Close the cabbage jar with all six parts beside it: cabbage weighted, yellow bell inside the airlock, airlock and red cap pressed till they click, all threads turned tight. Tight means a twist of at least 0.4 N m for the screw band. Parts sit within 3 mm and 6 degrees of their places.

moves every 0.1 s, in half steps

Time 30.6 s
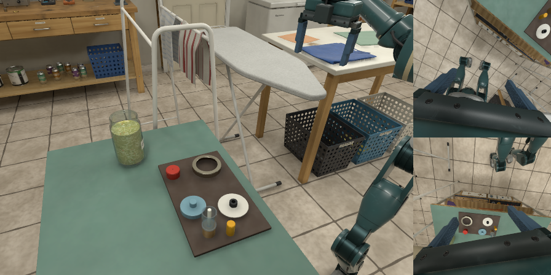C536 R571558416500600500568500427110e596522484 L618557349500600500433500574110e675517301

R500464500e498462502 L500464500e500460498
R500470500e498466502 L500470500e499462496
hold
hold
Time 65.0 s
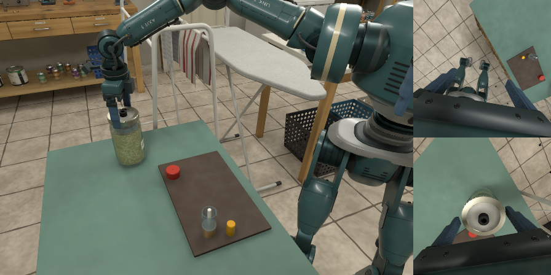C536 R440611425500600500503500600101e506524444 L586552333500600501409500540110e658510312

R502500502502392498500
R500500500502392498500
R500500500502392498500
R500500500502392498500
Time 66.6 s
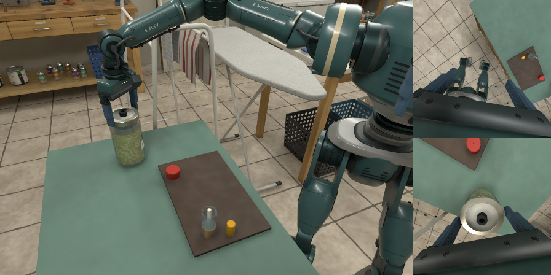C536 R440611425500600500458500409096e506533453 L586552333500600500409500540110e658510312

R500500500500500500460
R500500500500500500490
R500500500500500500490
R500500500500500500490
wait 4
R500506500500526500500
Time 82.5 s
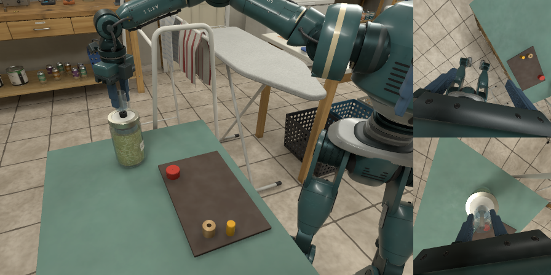C536 R441599424500600500540500592035e508524450 L587552333500600500409500540110e658510312

R500488500
R500486500
hold
hold
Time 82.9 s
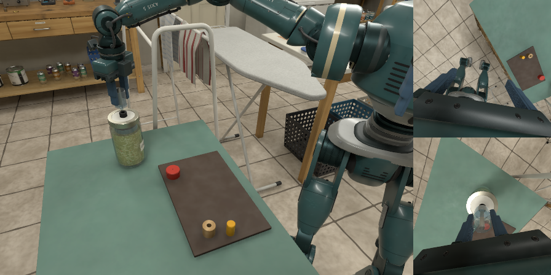C536 R441597424500600500540500592035e509523450 L586552333500600500409500540110e658510312

R500500500
hold
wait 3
R500506500
R502512500
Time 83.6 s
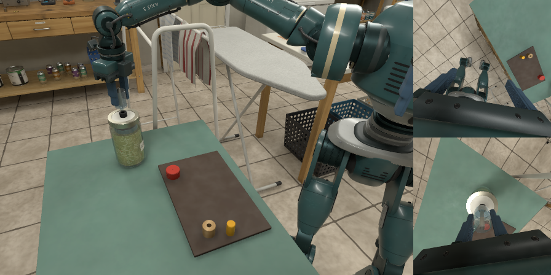C536 R441597424500600500540500592035e509523450 L586552333500600500409500540110e658510312

R502514500
R500512500
R500508500
R500504500
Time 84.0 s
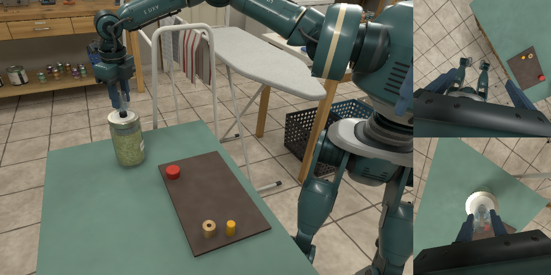C536 R441599424500600500540500592035e508524450 L587552333500600500409500540110e658510312

hold
hold
R498508500
R498512500
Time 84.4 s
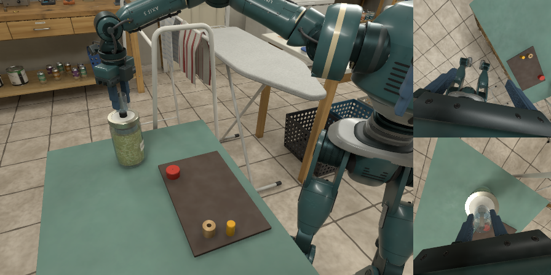C536 R441600424500600500540500592035e508524450 L587552333500600500409500540110e658510312

R500516500
R498516500
R498516500
R498520500
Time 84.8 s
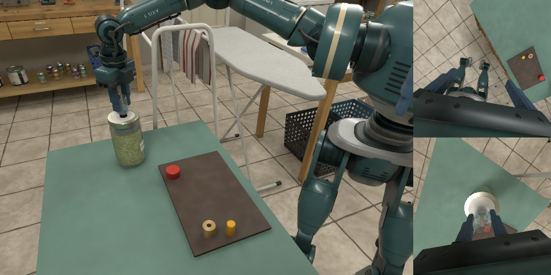C536 R441602424500600500540501592035e508525450 L587552333500600500409499540110e658510312

hold
R498518500
R498506500
R498494500
R498494500
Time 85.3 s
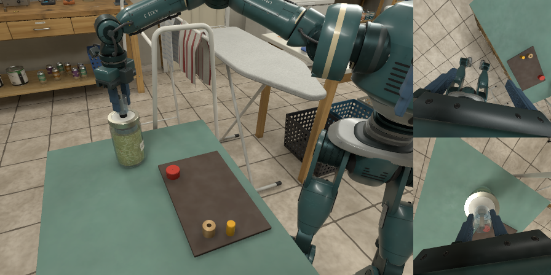C536 R441602424500600500540500592035e508525450 L587552333500600501409500540110e658510312

hold
R500494500
hold
hold
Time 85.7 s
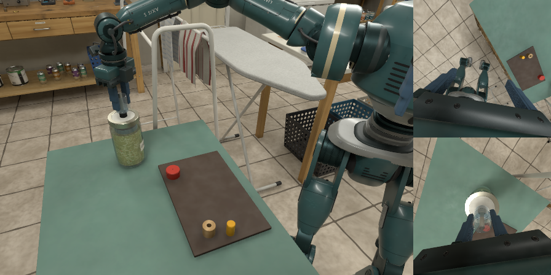C536 R441601424500600500540500592035e508524450 L586552333500600500409500540110e658510312

R498506500
R498510500
R498514500
R500516500
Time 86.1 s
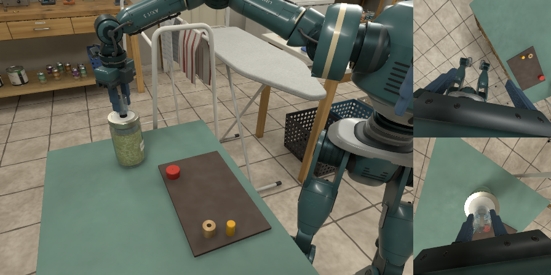C536 R441602424500600500540500592035e508525450 L587552333500600500409499540110e658510312

R498520502
R498524502
hold
R498520500
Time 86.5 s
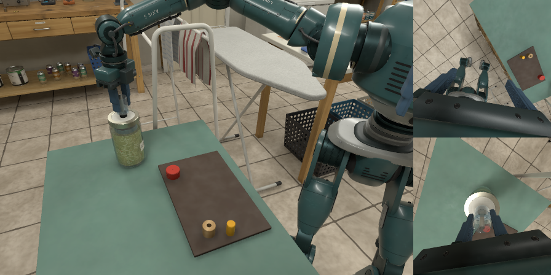C536 R441602424500600499540501592035e508525450 L587552333500600501409499540110e658510312

R500506500
R500494500
R500490500
hold
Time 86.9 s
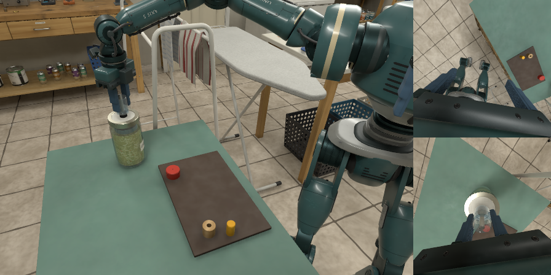C536 R441602424500600499540500592035e508525450 L586552333500600500409500540110e658510312

hold
hold
R502498500500500500500
hold
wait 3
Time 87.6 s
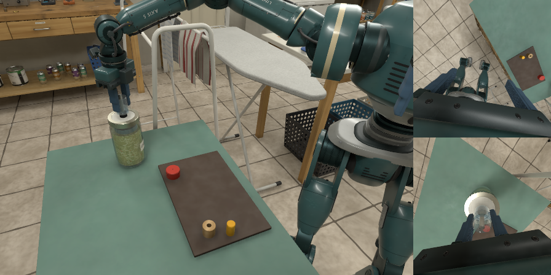C536 R441602424500600499540500592035e508525450 L586552333500600500409500540110e658510312

hold
R500500500
hold
R500498500500500500511
hold
R500500500
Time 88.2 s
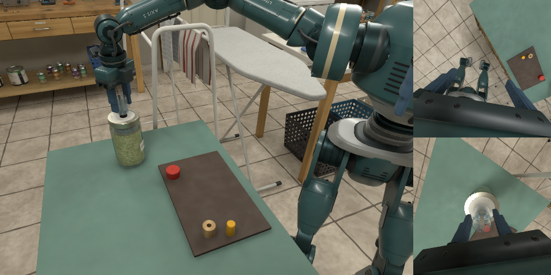C536 R441602424500600499540500592046e508525450 L586552333500600500409500540110e658510312

hold
hold
R500490500
R500472500502500502500
R500454500
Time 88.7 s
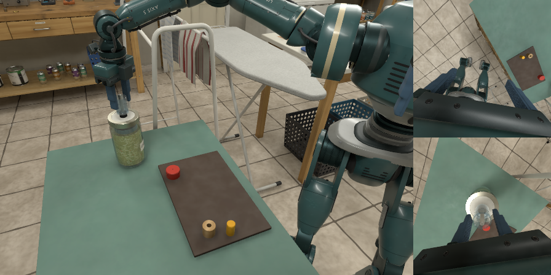C536 R441598424499600500540500592046e508524450 L586552333500600500409500540110e658510312

R502446498
R507450491
R516460482500500498494
R537474464
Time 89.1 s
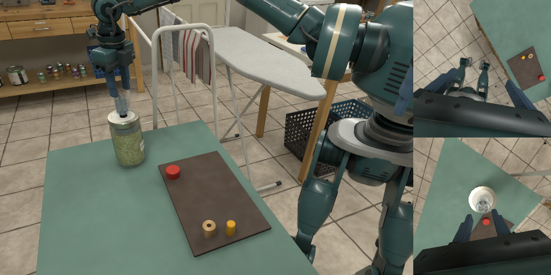C536 R442589423500600500540500592043e511518450 L586552333500600500409500540110e658510312

R562486441
R578500425498500500500
R585516418
R587532416
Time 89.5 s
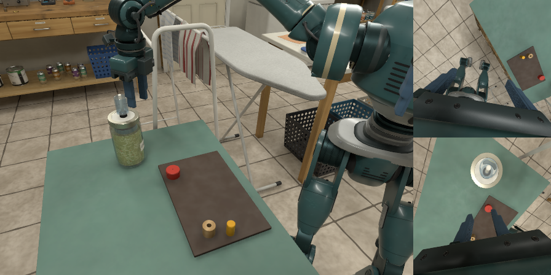C536 R460589406500600500540500592040e516510450 L587552333500600500409500540110e658510312

R587540416
R585544418
R583548420
R583552422
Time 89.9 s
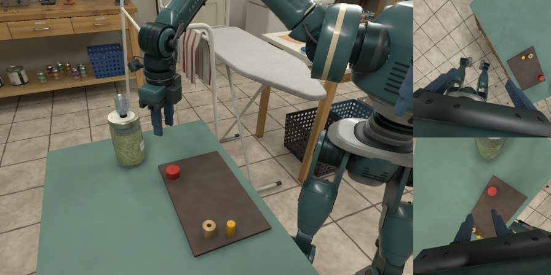C536 R478598389499600501540500592040e516506444 L586552333500600500409500540110e658510312

R583556422e478508455
R583558422498500498500e475514446
R580560424
R580562426
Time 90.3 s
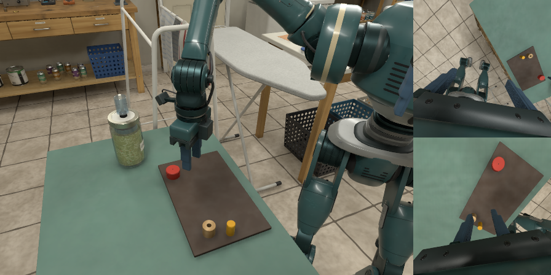C536 R494609375500600501540499591040e511508431 L586552333500600500409500540110e658510312

R578564425498498500500
R578568427
R576570429496500498500e486534401
R566568440e484550421
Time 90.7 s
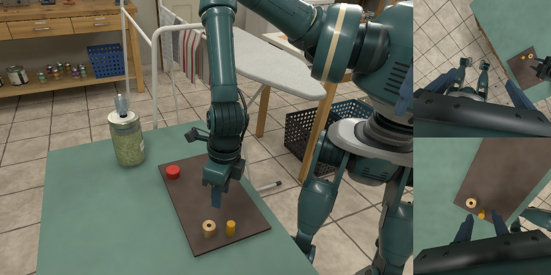C536 R512625358500600501540499592040e508512408 L587552333500600500409500540110e658510312

R550560452e488550436
R532548468e494538453
R519534480e496526471
R507518493e495518491
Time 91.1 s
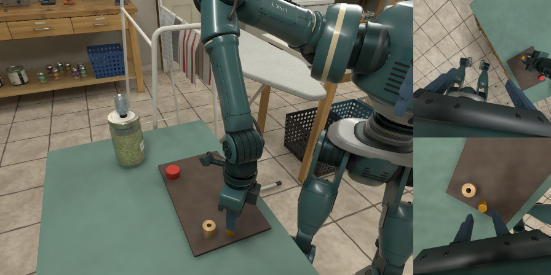C536 R518634352499600500540500592040e507521397 L586552333500600500409500540110e658510312

R500506498e496508499
Re498502502
hold
hold
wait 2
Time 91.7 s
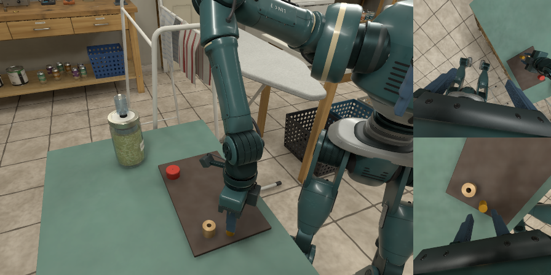C536 R518634352499600500540500592040e506522397 L586552333500600500409500540110e658510312

R496508503
R493514509
R493520509
R497522506500500498500
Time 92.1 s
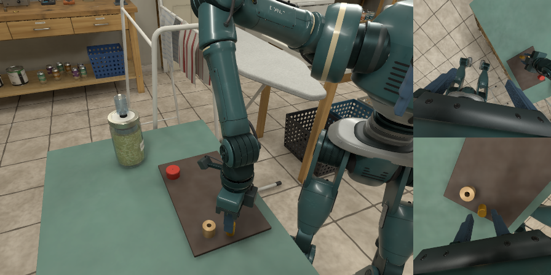C536 R517638354500600500540500591040e506523397 L586552333500600500409500540110e658510312

R500522502
R500518500
hold
R500502500
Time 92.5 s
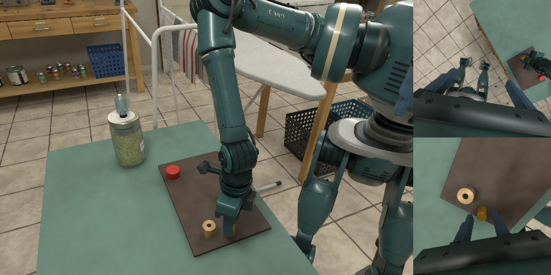C536 R517640354500600500540500592040e505525396 L586552333500600500409500540110e658510312

hold
R500500500500500500460
hold
hold
hold
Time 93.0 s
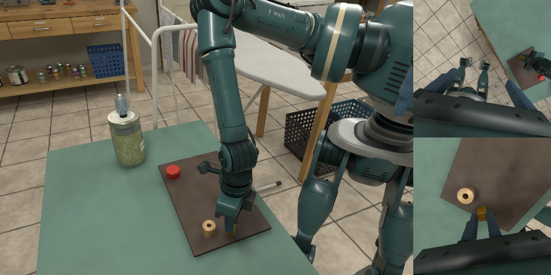C536 R517640354500600500540500591020e505525396 L586552333500600500409500540110e658510312

hold
hold
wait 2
R500488500
R498470502
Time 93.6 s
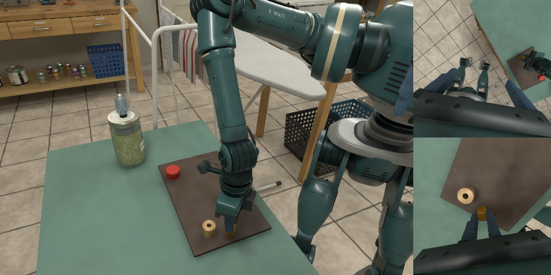C536 R517640354500600500540500592020e505525396 L586552333500600500409500540110e658510312

R491450507
R480436518
R459424535502500502500
R441420553
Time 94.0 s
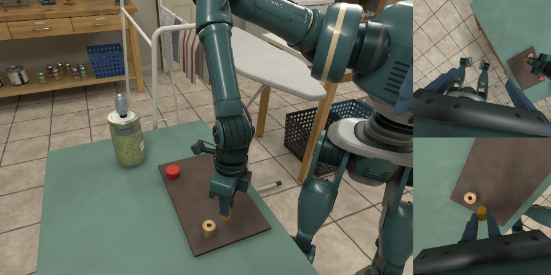C536 R514629356500600500540500592020e505518409 L586552333500600501409500540110e658510312

R429422564
R427428569
R424432571502502502500e522486598
R422436573
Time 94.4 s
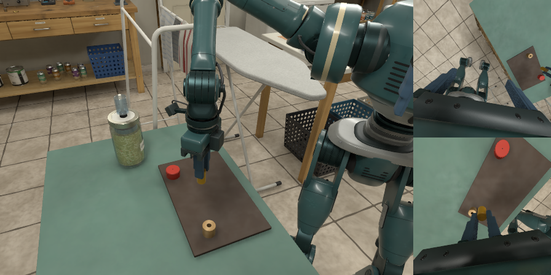C536 R498611371500600499540501592020e506516435 L586552333500600501409500540110e658510312

R418438574
R418440576
R417442578
R417444578504500502500
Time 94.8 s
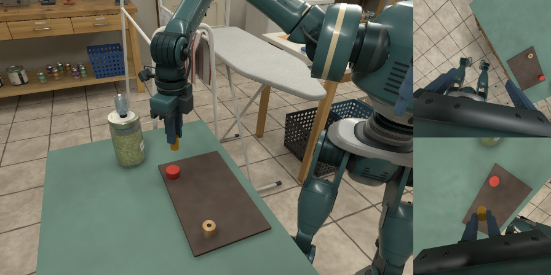C536 R481599387501600499540501592020e513513448 L586552333500600501409500540110e658510312

R415446580
R415448580
R417452578
R417456578
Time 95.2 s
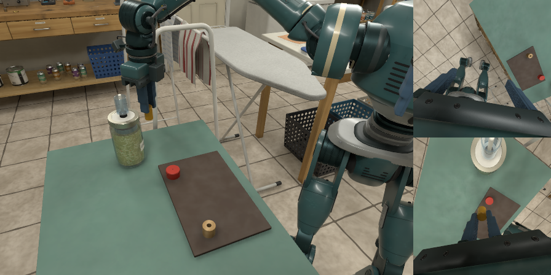C536 R463588403500600500540500592020e516513453 L586552333500600501409500540110e658510312

R417460578
R420466574
R431478566
R445490553
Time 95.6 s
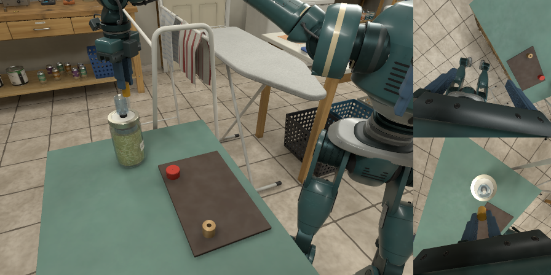C536 R447581419501600499540501592020e513517453 L586552333500600500409500540110e658510312

R461500537
R477504523
R489504511502502500500
hold
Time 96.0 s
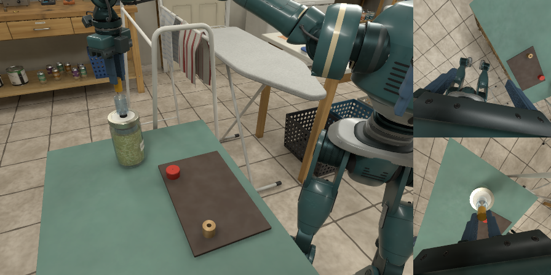C536 R441581424500600500540500592020e511520451 L586552333500600500409500540110e658510312

hold
hold
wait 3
R500510500
R500522500
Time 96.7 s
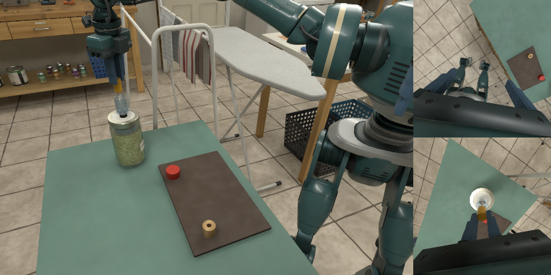C536 R441582424500600500541500591020e510520451 L586552333500600500409500540110e658510312

R500530500
R500532500
R500534500
R500532500
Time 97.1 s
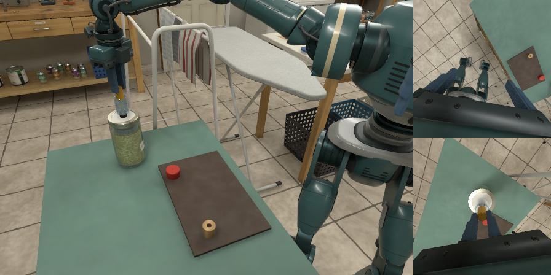C536 R441588424500600500540500591020e510523452 L586552333500600500409500540110e658510312

R500522500500500502500
R500514502
R500506502
hold
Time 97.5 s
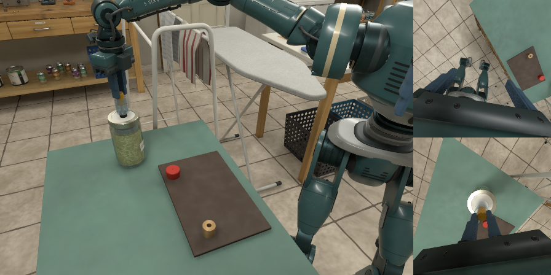C536 R441592424500600500540500591020e510523452 L586552333500600500409500540110e658510312

hold
hold
R500500500500500500510
hold
hold
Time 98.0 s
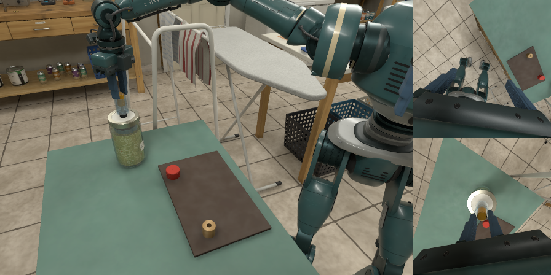C536 R441592424500600500540500591029e510523452 L586552333500600500409500540110e658510312

hold
R500494500
R500484498
R509478493
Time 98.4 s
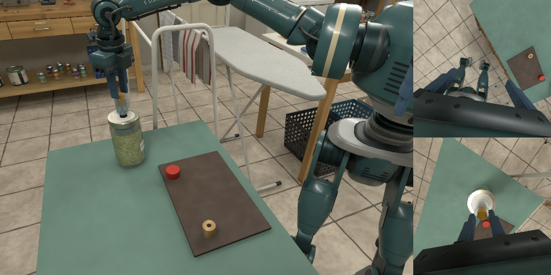C536 R441591424500600500540500591030e510523452 L586552333500600500409500540110e658510312

R522480487
R541500475500500500532
R563532462
R576560455
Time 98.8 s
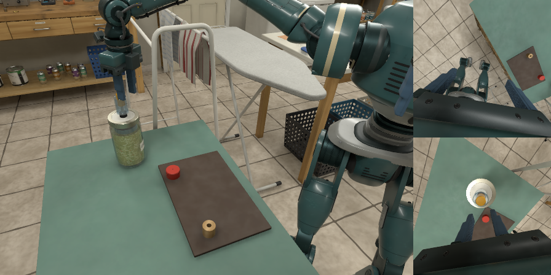C536 R447590420499600500541500591037e513518454 L586552333500600500409500540110e658510312

R578578456
R574590457
R570598458
R563604462498498498500
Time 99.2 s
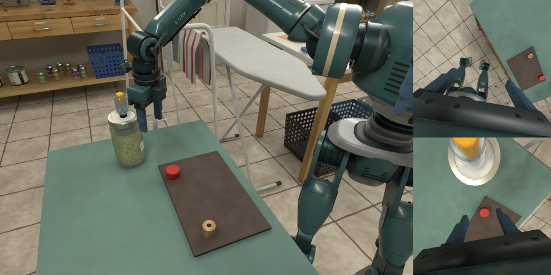C536 R466610410499600501541500591062e514517454 L586552333500600500409500540110e658510312

R557606467
R546600474
R533586482e475548491
R520566488
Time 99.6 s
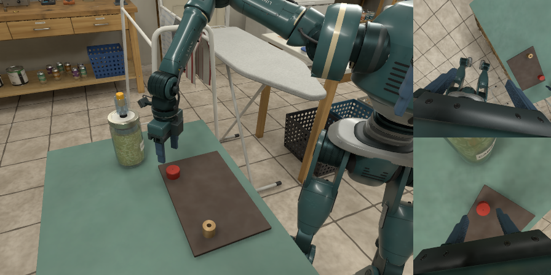C536 R476631404500600500540500592062e508526450 L586552333500600500409500540110e658510312

R511544493
R504524499
hold
hold
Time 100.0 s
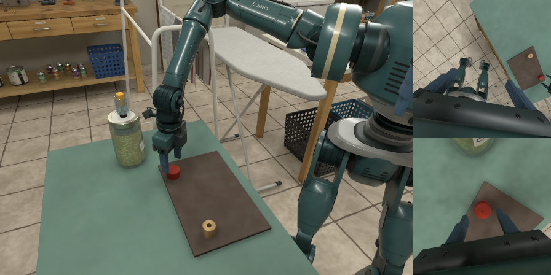C536 R477637403500600500540500592062e506530449 L586552333500600500409500540110e658510312

hold
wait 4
R500510502
R502522502
R504536502
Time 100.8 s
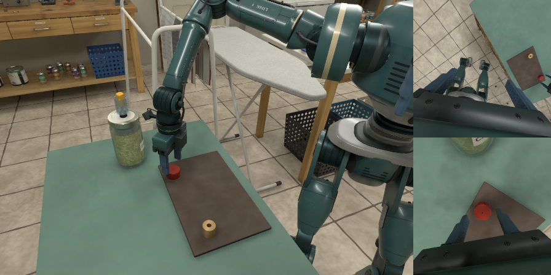C536 R477639403500600500540500592062e505531449 L586552333500600500409500540110e658510312

R502540500
R502532500
R500522500
hold
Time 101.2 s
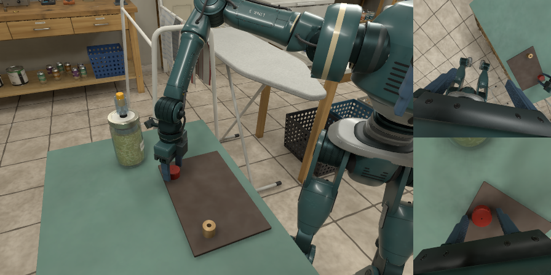C536 R478646403500600500540500592062e504537449 L586552333500600500409500540110e658510312

hold
hold
R500500500500500500460
R500500500500500500460
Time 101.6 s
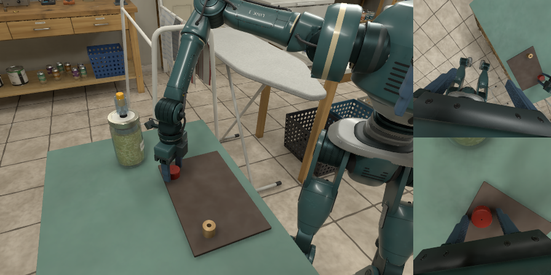C536 R478646403500600500540500592056e504537449 L586552333500600500409500540110e658510312

R500500500500500500460
R500500500500500500460
R500500500500500500460
R500500500500500500490
R500500500500500500490
R500500500500500500490
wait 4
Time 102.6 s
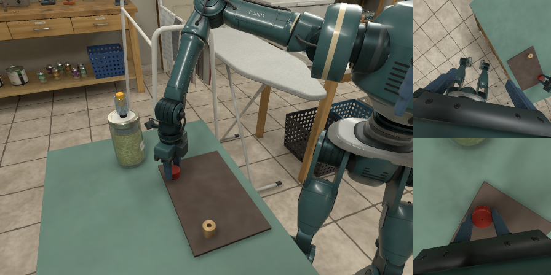C536 R478646403500600500540500592040e504537449 L586552333500600500409500540110e658510312

R500486500
R500470500
R496448501
R489428505
